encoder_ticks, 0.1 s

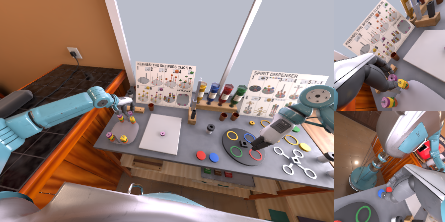R joints 42 59 -35 100 106 -105 -90, 347 -313 202, 0 0 -100, -59 81 0, 10, tips 15 29 124, 16 65 125, 6 44 74. L joints 49 59 -61 102 51 -51 28, 502 291 123, 0 0 -100, -96 29 0, 20, tips 16 -28 125, 22 -63 126, 4 -64 125. Torso joints 427. Base. Head 9 49. Camera 111 12 621, 65 10 -75, 15 -99 0
2528,2717,1649,3189,3250,854,1026,10,15,29,124,16,65,125,6,44,74,2605,2724,1353,3212,2630,1471,2365,20,16,-28,125,22,-63,126,4,-64,125,427,0,0,2048,2145,2602

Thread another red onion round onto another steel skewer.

2528,2717,1649,3189,3250,854,1026,10,14,29,125,15,65,126,6,44,74,2597,2717,1350,3198,2624,1483,2362,6,17,-43,121,21,-54,123,5,-58,123,427,0,0,2048,2146,2602
